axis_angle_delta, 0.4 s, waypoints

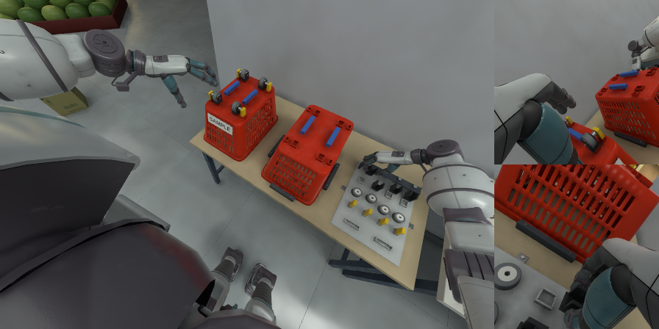R 740 -349 70, 0 -1 -100, 14 99 -1, 28, tips 22 33 153, 29 81 154, 6 81 155. L 481 430 417, 31 -29 -91, -68 60 -42, 119, tips 21 14 152, 30 -130 154, 6 -130 154. Base. Camera 107 31 809, 43 23 -87, 47 -88 0

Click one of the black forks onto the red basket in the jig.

right position: 0.4 2.4 8.4; rotation: 0.27 0.77 0.58 0.9; gripper: 1.3; thumb: 0.3 3.3 -1.1; index: 0.0 -2.0 -0.7; middle: 0.1 -1.3 -0.5
left position: 0.0 0.0 -0.1; rotation: 0.63 0.66 0.40 0.3; index: 0.0 0.0 0.0; middle: 0.0 0.0 0.0
base: 0.0 -0.1 0.0
